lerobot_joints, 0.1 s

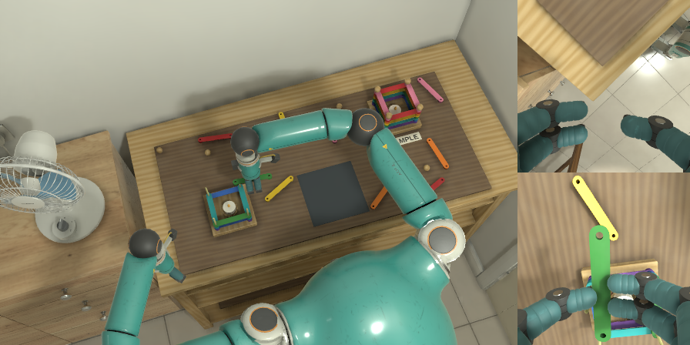R joints 129 29 -81 77 -76 89 91, 503 73 135, 0 0 -100, -96 26 0, 8, tips 0 -15 130, 12 11 131, -12 11 131. L joints 97 117 -61 126 -69 88 -113, 364 392 154, 1 1 -100, -86 -52 -1, 27, tips 0 23 130, 12 -21 131, -12 -21 131. Torso joints 384. Base. Camera -129 252 1585, 40 -13 -91, -44 -90 -7
{"right_j1.pos": 128.8, "right_j2.pos": 29.0, "right_j3.pos": -80.9, "right_j4.pos": 76.9, "right_j5.pos": -75.6, "right_j6.pos": 89.3, "right_j7.pos": 90.7, "right_grip.pos": 7, "right_thumb_x.pos": 0.0, "right_thumb_y.pos": -14.6, "right_thumb_z.pos": 129.6, "right_index_x.pos": 11.5, "right_index_y.pos": 11.3, "right_index_z.pos": 130.7, "right_middle_x.pos": -11.5, "right_middle_y.pos": 10.6, "right_middle_z.pos": 130.7, "left_j1.pos": 97.5, "left_j2.pos": 117.2, "left_j3.pos": -61.4, "left_j4.pos": 126.1, "left_j5.pos": -69.0, "left_j6.pos": 88.0, "left_j7.pos": -113.3, "left_grip.pos": 22, "left_thumb_x.pos": 0.0, "left_thumb_y.pos": 23.0, "left_thumb_z.pos": 129.5, "left_index_x.pos": 11.5, "left_index_y.pos": -21.3, "left_index_z.pos": 130.8, "left_middle_x.pos": -11.5, "left_middle_y.pos": -21.2, "left_middle_z.pos": 130.8, "t1.pos": 383.5, "forward.pos": 0.0, "left.pos": 0.0, "turn_left.pos": 0.0}

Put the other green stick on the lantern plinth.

{"right_j1.pos": 130.5, "right_j2.pos": 19.1, "right_j3.pos": -80.7, "right_j4.pos": 63.4, "right_j5.pos": -76.2, "right_j6.pos": 90.2, "right_j7.pos": 84.3, "right_grip.pos": 0, "right_thumb_x.pos": 0.0, "right_thumb_y.pos": -11.7, "right_thumb_z.pos": 128.2, "right_index_x.pos": 11.5, "right_index_y.pos": 9.3, "right_index_z.pos": 129.6, "right_middle_x.pos": -11.5, "right_middle_y.pos": 9.3, "right_middle_z.pos": 129.7, "left_j1.pos": 97.4, "left_j2.pos": 117.3, "left_j3.pos": -61.4, "left_j4.pos": 126.1, "left_j5.pos": -68.9, "left_j6.pos": 87.9, "left_j7.pos": -113.4, "left_grip.pos": 22, "left_thumb_x.pos": 0.0, "left_thumb_y.pos": 22.9, "left_thumb_z.pos": 129.5, "left_index_x.pos": 11.5, "left_index_y.pos": -21.4, "left_index_z.pos": 130.7, "left_middle_x.pos": -11.5, "left_middle_y.pos": -21.3, "left_middle_z.pos": 130.7, "t1.pos": 383.5, "forward.pos": 0.0, "left.pos": 0.2, "turn_left.pos": 0.0}
